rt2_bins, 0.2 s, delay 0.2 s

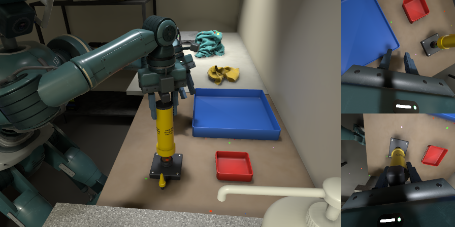R 509 -14 200, 1 -1 -100, 79 61 1, 45. L 518 195 158, 41 -22 -88, -46 -89 0, 34. Base. Camera 717 -550 539, -29 81 -51, 95 32 -3

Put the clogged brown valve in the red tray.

0 128 94 133 132 113 112 173 124 93 123 128 128 128 176 128 128 128
